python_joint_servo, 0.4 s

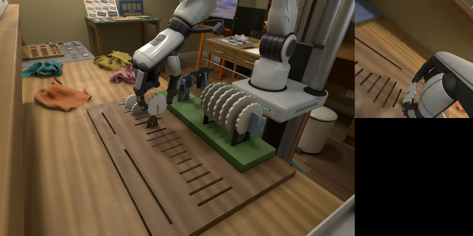R joints -7 10 110 -18 27 8, 669 82 121, 1 0 -100, 100 1 1, 35, tips 21 27 176, 21 105 178, 9 62 93, -14 58 83, -30 57 75. Torso joints 417. Camera 912 583 405, -45 -72 -52, -86 52 3
arm.servo_j([-0.126, 0.171, 1.913, -0.306, 0.473, 0.144])
arm.gripper.move(0.035)
arm.move_thumb(0.021, 0.027, 0.176)
arm.move_index(0.021, 0.105, 0.178)
arm.move_middle(0.009, 0.062, 0.093)
arm.move_ring(-0.014, 0.058, 0.083)
arm.move_little(-0.030, 0.057, 0.075)
torso.move(0.417)

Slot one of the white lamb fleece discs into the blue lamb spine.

arm.servo_j([-0.072, -0.007, 1.953, -0.239, 0.633, -0.047])
arm.gripper.move(0.021)
arm.move_thumb(0.022, 0.047, 0.173)
arm.move_index(0.023, 0.084, 0.174)
arm.move_middle(0.009, 0.063, 0.090)
arm.move_ring(-0.014, 0.060, 0.080)
arm.move_little(-0.030, 0.058, 0.073)
